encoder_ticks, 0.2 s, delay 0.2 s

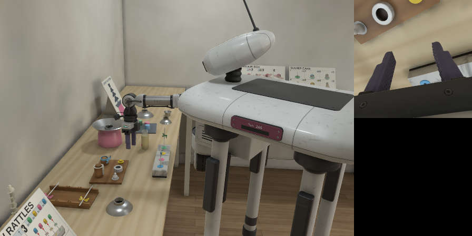R joints 58 104 -91 94 -68 89 11, 747 -77 129, -10 10 -99, 40 -91 -13, 55. Torso joints 645. Base. Camera -300 865 793, 59 -73 -35, -77 -63 2
2709,3236,1010,3113,1276,3064,2173,55,645,0,0,2048

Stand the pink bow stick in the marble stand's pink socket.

2766,3259,1036,3337,1128,2771,2630,55,645,0,0,2048
